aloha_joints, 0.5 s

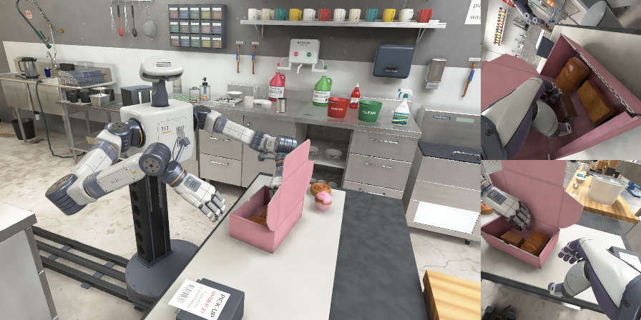R joints 66 55 -43 97 86 -74 30, 594 -240 1010, -9 43 -90, 98 21 0, 58, tips 15 10 124, 21 83 125, 4 83 125, -12 84 122, -27 86 109. L joints 74 18 -57 70 76 -66 -47, 697 19 937, 37 1 -93, -14 99 -5, 50, tips 15 -13 124, 21 -77 125, 4 -78 126, -12 -78 121, -28 -75 110. Torso joints 601. Camera 1129 -775 1484, -57 72 -39, 77 63 3
[1.285, 0.322, -0.991, 1.224, 1.321, -1.154, -0.817, 0.52, 0.015, -0.013, 0.124, 0.021, -0.077, 0.125, 0.004, -0.078, 0.126, -0.012, -0.078, 0.121, -0.028, -0.075, 0.110, 1.154, 0.967, -0.747, 1.687, 1.493, -1.295, 0.524, 0.60, 0.015, 0.010, 0.124, 0.021, 0.083, 0.125, 0.004, 0.083, 0.125, -0.012, 0.084, 0.122, -0.027, 0.086, 0.109, 0.601]

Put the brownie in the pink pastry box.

[1.212, 0.324, -1.002, 1.220, 1.293, -1.092, -0.848, 0.37, 0.015, -0.019, 0.124, 0.021, -0.075, 0.125, 0.004, -0.077, 0.125, -0.012, -0.077, 0.121, -0.028, -0.075, 0.110, 1.154, 0.967, -0.747, 1.688, 1.494, -1.295, 0.525, 0.60, 0.015, 0.010, 0.124, 0.021, 0.084, 0.125, 0.004, 0.083, 0.125, -0.012, 0.085, 0.122, -0.028, 0.086, 0.109, 0.601]
